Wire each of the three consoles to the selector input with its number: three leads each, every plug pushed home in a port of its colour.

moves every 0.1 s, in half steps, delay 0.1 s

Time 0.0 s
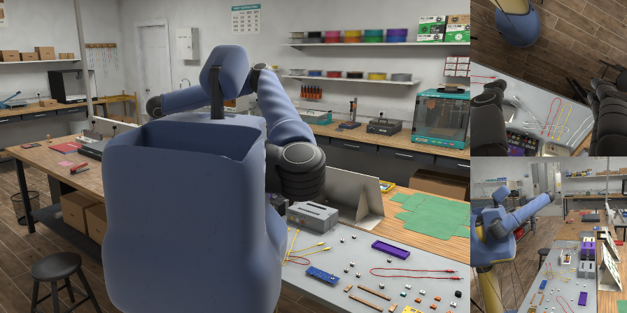C518 R421651611500600500407501536152t500408677i515590678m485590678e525537612

R500498498
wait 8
R506498495t500501500i500499500m500499500
R526498495t500509500i500491500m500491500e521468490
R550496497t500512500i500488500m500488500e543454486
R576492496t500511500i500489500m500489500e572470493
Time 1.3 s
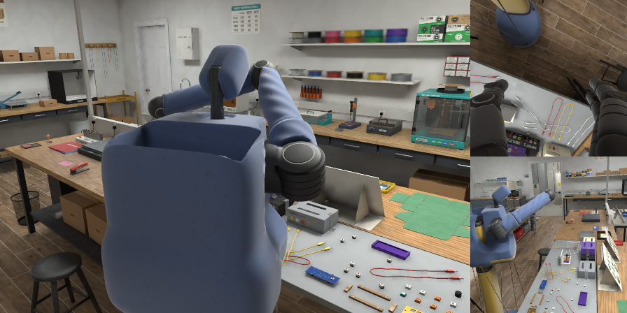C518 R426651611501600500407501536143t500416677i515582679m485582679e530532610

R596492496t500508499i500490499m500490499e595488501
R604492498t500506500i500489500m500489500e602494500
R600496496t500506500i500489500m500489500e598496496
R582500496t500506500i500489500m500489500
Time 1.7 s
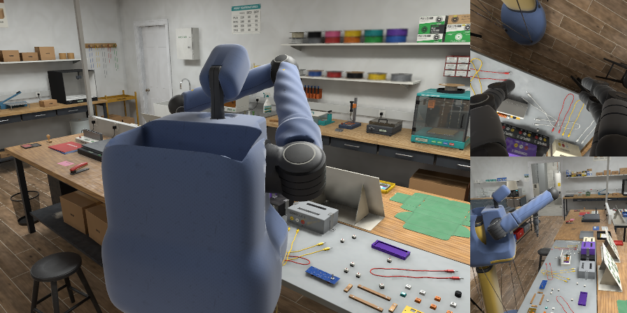C518 R448650611500600500407500536120t500426677i515569678m485569678e551529610

R558498496t500507500i500489500m500489500
R530498497t500508500i500489500m500489500
Rt500508500i500489500m500489500
Rt500509500i500489500m500489500
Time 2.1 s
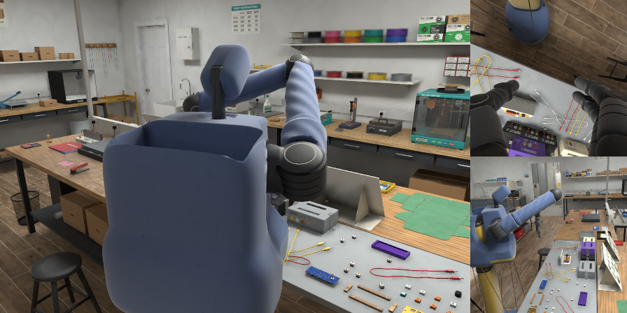C518 R457650610500600500407500536098t500435677i515556678m485556678e559529609

Rt500509500i500488496m500488496
Rt500509500i500488491m500488491
Rt500509500i500488485m500488485
R498498496t500509500i500489486m500489486
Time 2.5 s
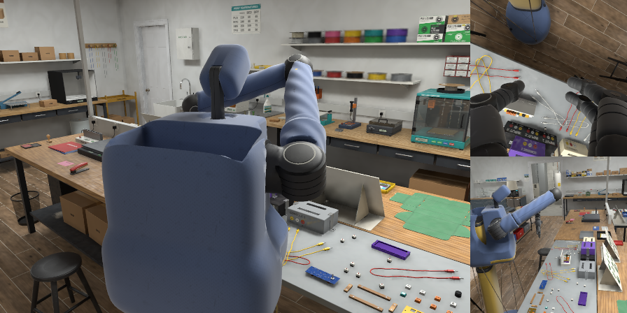C518 R456650611500600500407500536072t500445677i515539670m485539670e559529609

Rt500511493i500489490m500489490
Rt500512489i500490496m500490496
Rt500512484i500491499m500491499
Rt500512487i500488500m500488500
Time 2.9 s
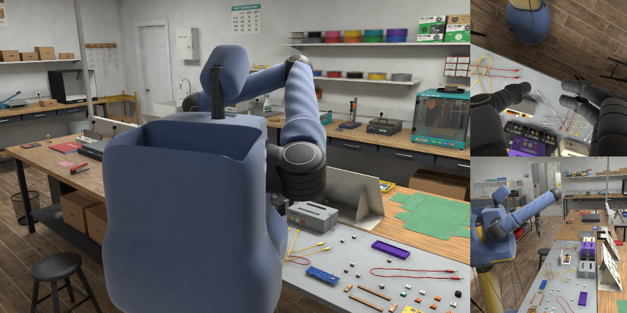C518 R456650610500600500407500536044t500460666i515527660m485527660e558529609

Rt500509492i500495500m500495500
R498496496t500507497i500495500m500495500
R498488496t500505500i500497500m500497500e502490498
R498474498t500505501e502474500
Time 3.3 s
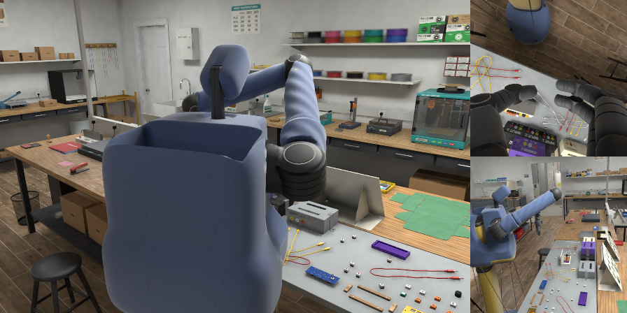C518 R456649610500600500407500536027t500471658i515520660m485520660e558528609

R498458498t500508500e504462502
R498448498e504456500
R498446498t500506500e506456497
R500452498t500500499i500499500m500499500e506460499
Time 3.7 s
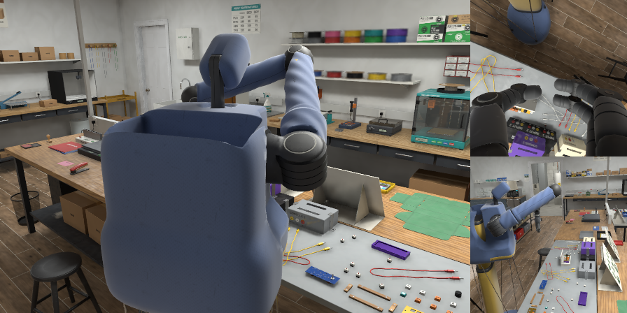C518 R456639610500600500407500536018t500478659i515518660m485518660e559518608

R500456498t500501499i500498499m500498499e504460500
R498458498t500501499i500497499m500497499e502462500
R498462498t500503501i500501500m500501500e502464502
R498462498i500501500m500501500e502464502
